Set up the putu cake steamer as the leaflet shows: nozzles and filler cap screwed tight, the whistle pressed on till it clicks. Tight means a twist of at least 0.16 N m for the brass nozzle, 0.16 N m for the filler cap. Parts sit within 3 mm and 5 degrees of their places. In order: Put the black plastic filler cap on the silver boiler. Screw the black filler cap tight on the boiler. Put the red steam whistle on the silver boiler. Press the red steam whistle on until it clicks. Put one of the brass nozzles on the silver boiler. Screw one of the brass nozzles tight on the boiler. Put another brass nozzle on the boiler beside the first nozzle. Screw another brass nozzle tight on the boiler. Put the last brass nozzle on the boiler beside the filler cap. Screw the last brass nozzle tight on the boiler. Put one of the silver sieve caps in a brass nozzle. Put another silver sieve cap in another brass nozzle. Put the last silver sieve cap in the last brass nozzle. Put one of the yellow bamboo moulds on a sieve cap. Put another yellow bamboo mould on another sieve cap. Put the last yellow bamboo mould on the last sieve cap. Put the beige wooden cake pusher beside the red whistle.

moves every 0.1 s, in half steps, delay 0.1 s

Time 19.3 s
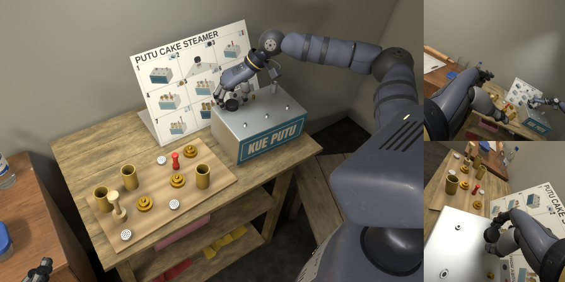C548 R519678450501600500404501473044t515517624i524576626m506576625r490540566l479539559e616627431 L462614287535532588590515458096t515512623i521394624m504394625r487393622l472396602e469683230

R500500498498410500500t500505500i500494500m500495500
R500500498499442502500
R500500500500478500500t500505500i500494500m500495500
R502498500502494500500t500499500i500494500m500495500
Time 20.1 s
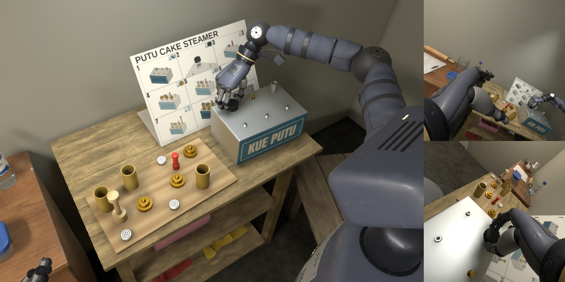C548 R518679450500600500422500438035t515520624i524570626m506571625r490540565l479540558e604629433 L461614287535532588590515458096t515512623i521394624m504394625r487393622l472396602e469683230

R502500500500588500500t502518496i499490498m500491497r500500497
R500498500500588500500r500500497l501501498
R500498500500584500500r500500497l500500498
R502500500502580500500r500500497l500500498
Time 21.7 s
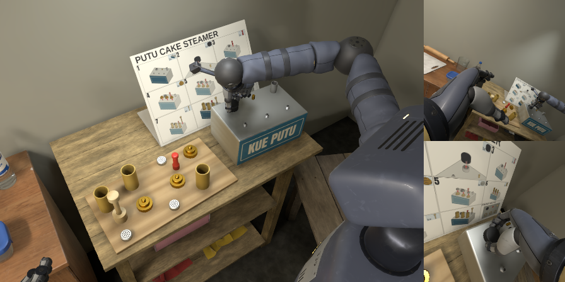C548 R519679450500600500545500589034t516521624i525570626m506571625r490542556l478542551e590622433 L461614287535532588590515458096t515512623i521394624m504394625r487393622l472396602e470683230

R501498498500576500500t500508499i499495499m500496499e436462483
R500498498500536500500t499500500i500501500m500501500r500499500
R501498498500510500500t500498500i500501500m500502500r500499500e491488496
R502500500500502500500t500497500i500502500m500502500e500492498
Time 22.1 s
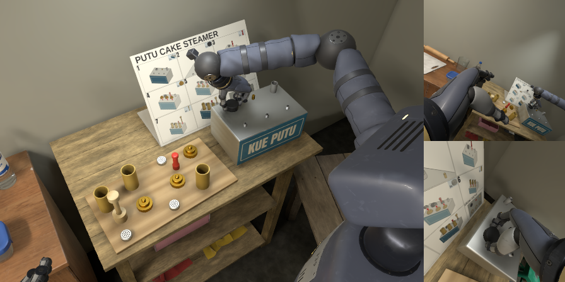C548 R519679450500600500579500561037t516521624i525572626m506573625r490542556l478542551e577616430 L461614287535532588590515458096t515512623i521394624m504394625r487393622l472396602e469683230

Rt500497500i500503500m500503500
hold
Ri500503500r500500501l500500501
Ri499502500r500499502l501497503
R500498500500494500500r500499506l501498505
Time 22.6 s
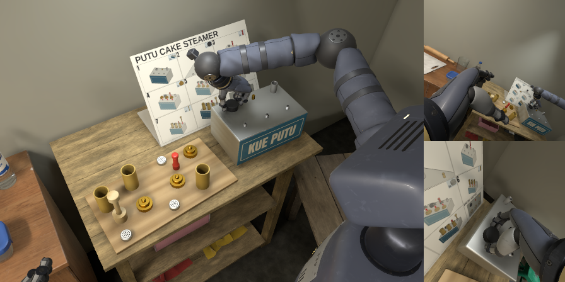C548 R519679450500600500580500561043t516517624i525575626m507575625r490542556l478542551e576615430 L462614287535532588590515458096t515512623i521394624m504394625r487393622l472396602e470683230

R500498500500476500500r500499504
R500500500500452500500t499500500l500500502
R502500500500428500500r500501504l500500503
R502500500498410500500e574494507
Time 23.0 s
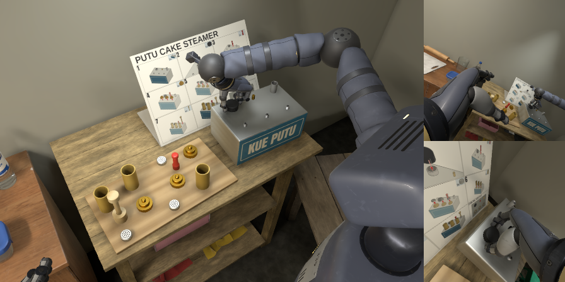C548 R518679450500600500566500575044t516517624i524576626m507576625r490541561l479539555e580615431 L461614287535532588590515458096t515512623i521394624m504394625r487393622l472396602e470683230

R502500500498402500500l500500503
R500500500500400500500r500500502
R500500500500400502500r500499501l500500501e597522499
R500500500500400502500r500499501l501500501
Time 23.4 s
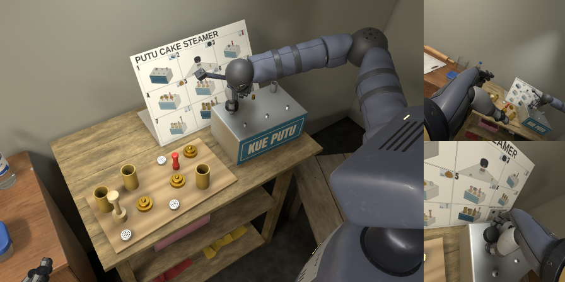C548 R519679450501600499500501600044t515517624i524576626m507576625r490541565l478539559e598616432 L462614287535532588589515458096t515512623i521394624m504394625r487393622l472396602e469683230

R502500500500400500500
R502498500500402500500e569524487
R500500502499410502500
R499500502499420502500
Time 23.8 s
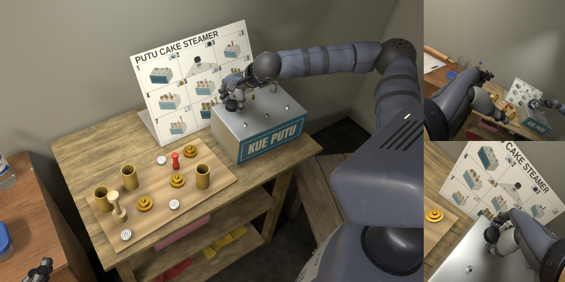C548 R519679450501600500431501573044t515517624i524576626m506576625r490540566l479539559e616621430 L462614287535532588589515458096t515512623i521394624m504394625r487393622l472396602e470683230

R500500502498424500500
R500500500500424500500
R500500502500426502500
R500498502500422500500e474518510
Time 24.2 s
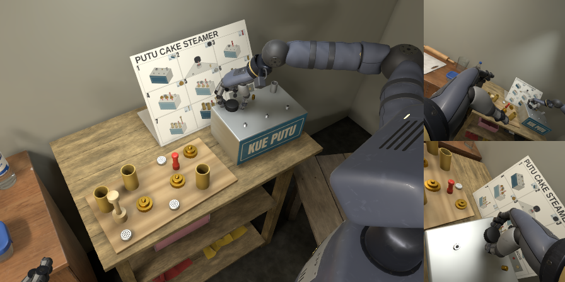C548 R519679450501600500402501521044t515517624i524576626m506576625r490540566l479539559e620624429 L462614287535532588590515458096t515512623i521394624m504394625r487393622l472396602e470683230

R500500500500418500500
R500502498500414500500e448520515
R500500500500406500500
R500500500500418500500t500505500i500494500m500495500
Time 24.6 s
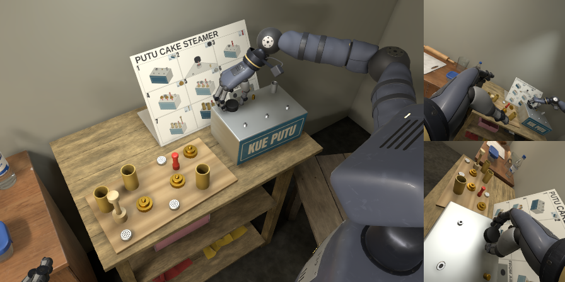C548 R519679450501600500408501461044t515517624i524576626m506576625r490540566l479539559e612628432 L462614287535532588590515458096t515512623i521394624m504394625r487393622l472396602e470683230

R498498499500454502500
R500500498500484500500t500505500i500493500m500495500
R502500500500496500500t500500499i500493500
R500500500500508500500t500503499i500497499
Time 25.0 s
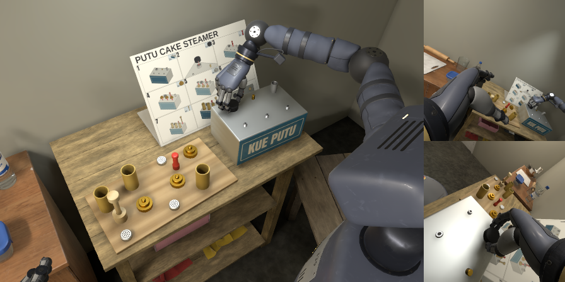C548 R519679450500600500430500429037t515519625i524571626m506572626r490540566l479539559e602629433 L461614287535532588590515458096t515512623i521394624m504394625r487393622l472396602e470683230

R500500500500530500500t501510498i499495498m500495498r500500499l500500499
R502500501502556500500t501515498i499495498m500494498r500500497l500500497
R502500501502580500500e563494489
R502500501500590500500t502514498i499493499m500493498r500500497
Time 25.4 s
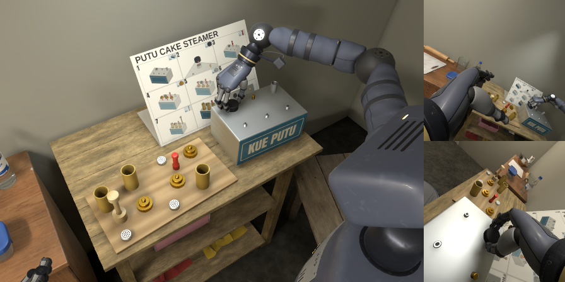C548 R518679450500600500416500446035t514520624i524570625m507571625r490540565l479539558e608629433 L461614287535532588590515458096t515512623i521394624m504394625r487393622l472396602e470683230

R502500500500588500500t502514497i498492498m499492497r500500497l501501498
R500500500500582500500t503516497i498490498m499490497l501501498
R500500500500580502500r500500497l501501498
R502498500500578502500r500500497l500500498e511492495
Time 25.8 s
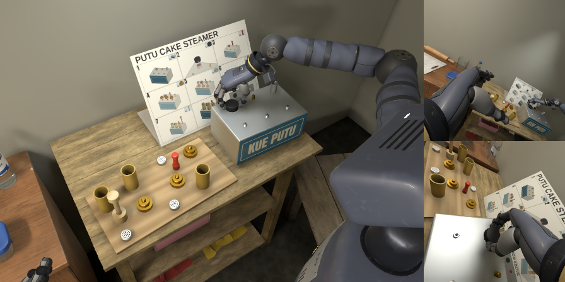C548 R518679450501600500400501508034t514521624i524570625m506572625r490540561l479540555e619629430 L462614287535532588590515458096t515512623i521394624m504394625r487393622l472396602e470683231

R502500500500578500500t502516496l500500498
R502500500500584498500r500501497l500500498
R502500500500588500500
R502500500500592500500e446482513
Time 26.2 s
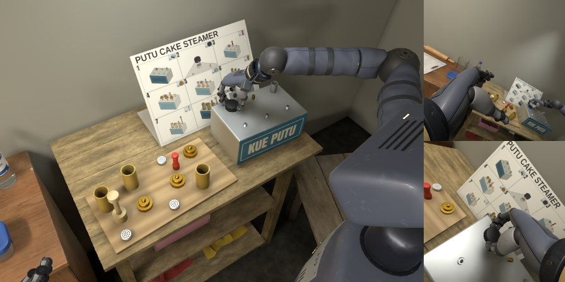C548 R518679450500600500423500564034t515522624i524571626m506572625r490540558l479540553e618627430 L461614287535532588590515458096t515512623i521394624m504394625r487393622l472396602e470683230

R502500500500598498500r499501499l500501499
R500500500500602498500e408476512
R500500498500602498500
R501500498500600500500t500516497r500502499l500501499
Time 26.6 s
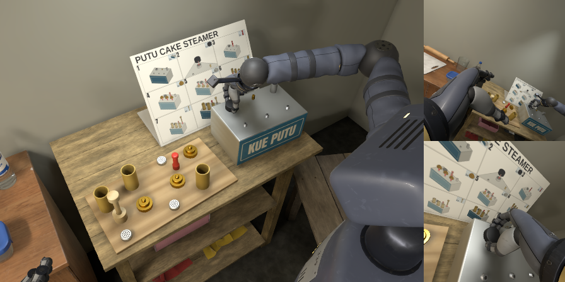C548 R518679450500600500485500599034t516522624i524571626m506571625r490542557l478541551e603623433 L462614287535532588590515458096t515512623i521394624m504394625r487393622l472396602e470683230

R502500500500600500500e411492497
R501500498500600498500e413478490
R501500498500596498500t500513497i499492498m500493498e418462483
R501500498500564500500t500505499i500497499m500497499e445466485
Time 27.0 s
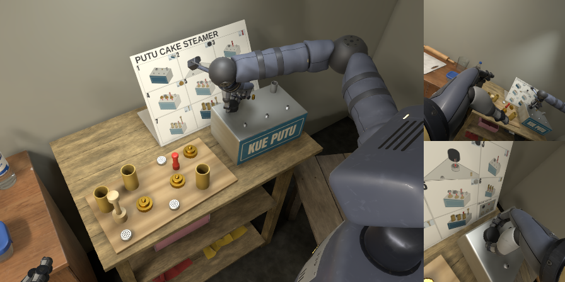C548 R519679450500600500558500582034t515521624i524570626m506571625r490543556l478542551e584620432 L462614287535532588590515458096t515512623i521394624m504394625r487393622l472396602e470683230

R501498498500528500500t500499500i500501500m500501500r500499500
R501498498498508500500t500498500i500502500m500502500
Rt500497500i499503500m500503500e500492498
R500500498500480500500t500497500i499503500m500504500e510480498
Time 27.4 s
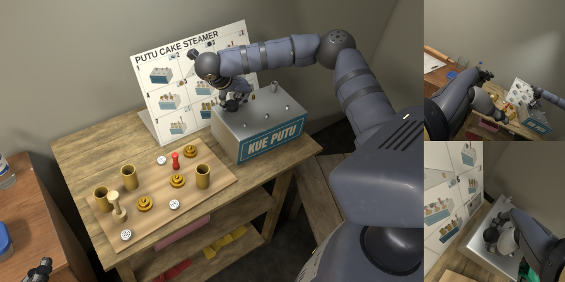C548 R519679450500600500580500560038t515519624i525572626m506572626r490543556l478542551e576616430 L462614287535532588590515458096t515512623i521394624m504394625r487393622l472396602e470683230

R498500500500454500500m500503500
R500500500500430500500t500499500
R502500501500410500500i500502500r500500501l500499501
R502500501500402500500r500499502
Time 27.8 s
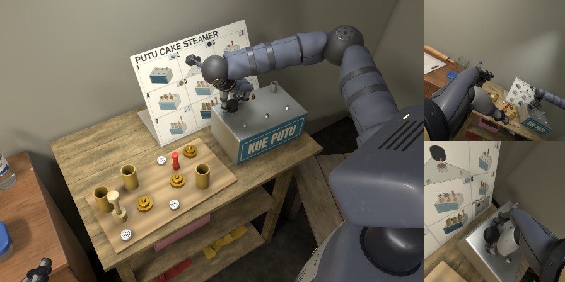C548 R518679450500600500557500582044t515517624i524575626m506576626r490542556l478542551e582613431 L461614287535532588590515458096t515512623i521394624m504394625r487393622l472396602e470683230

R502498500500400502500r500497503l501497503
R500498498499400502500r500499505l500499504
R500500498498400500500r500499504l501499503e593522494
R500500500500400500500r500500503l500500502
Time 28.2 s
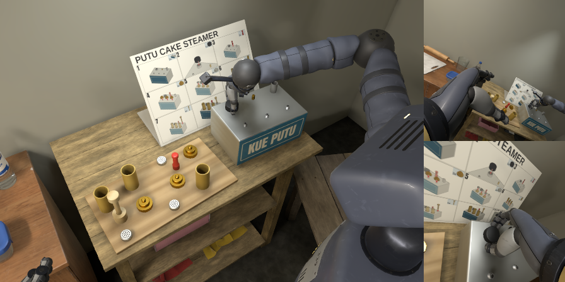C548 R519679450500600499485501599044t515517624i524577626m506576626r490540559l478540553e602617432 L462614287535532588589515458096t515512623i521394624m504394625r487393622l472396602e470683231

R500500500500402502500r500500502l500500503
R500500502500410502500r500500502
R500500502499418502500r500500502l500500503
R500500502498422500500t500501500i500499500m501500500r500500502l501500502
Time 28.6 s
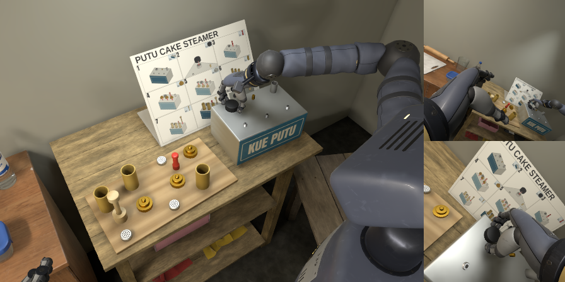C548 R519679450501600500422500563044t515517624i524577626m506576626r490540563l478540557e618623430 L462614287535532588589515458096t515512623i521394624m504394625r487393622l472396602e470683230

R500500502500424500500r500500502e504502499
R500498502500426502500r500500502
R500498502500422502500l500499501e478522510
R500500500500416500500e466532512
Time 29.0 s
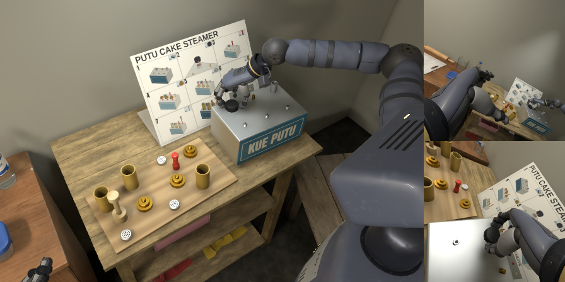C548 R519679450500600500401500510043t515518624i524576626m507576625r490540565l479540559e619624430 L462614287535532588590515458096t515512623i521394624m504394625r487393622l472396602e470683230

R500502500500412500500
R500500500500406500500
R500500498500414500500t500505500i500494500m500495500
R498500499500450500500
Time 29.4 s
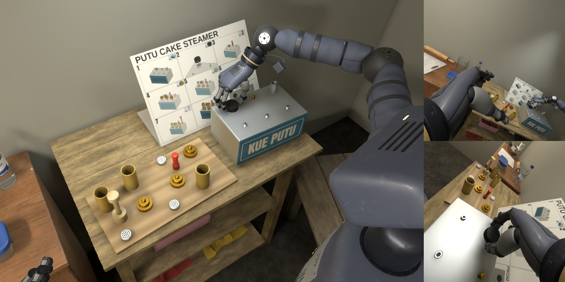C548 R519679450500600500416500446043t515518624i524576626m507576625r490540566l478539560e608629433 L462614287535532588590515458096t515512623i521394624m504394625r487393622l472396602e469683230

R500500500500482500500i500494500m500495500
Rt499499500i500499500m500494500
R500500500t499505499i500496499m500497499
R500500500t500512498i499493499m499494498r500500497l501501498
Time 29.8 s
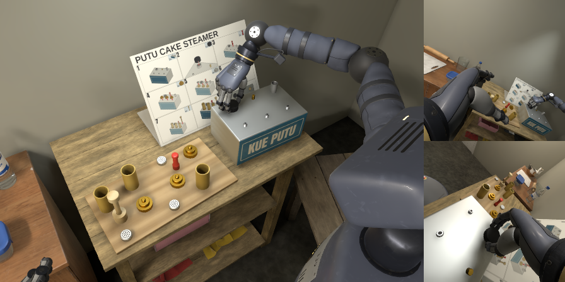C548 R519679450500600500430500428037t516520625i524572626m507572626r490540566l478539560e602629433 L462614287535532588590515458096t515512623i521394624m504394625r487393622l472396602e469683230

Rt501517497i499492498m499493497
R500500500500508500500t501521495i499490497m499491496r500500497l501501497
R500500500500528500500t501525494i499487497m500488496r500500497l501500497
R500500500500552500500t502526493r500500497
